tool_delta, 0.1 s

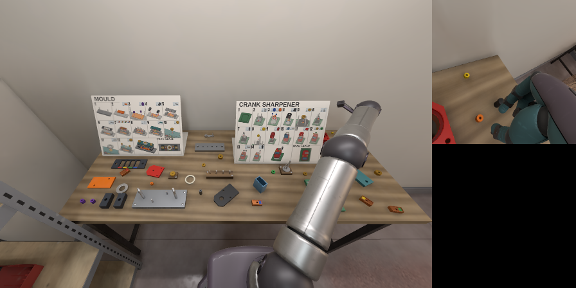R 672 559 619, -4 100 5, 86 1 51, 8, tips 15 30 125, 16 63 126, 6 43 74, -10 40 66, -21 39 60. Base. Head 0 45. Camera 1418, 0 71 71, 100 0 0

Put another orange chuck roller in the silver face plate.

R501505542499500501501t500500500i500500500m500500500r500500500l500500500 B500500500
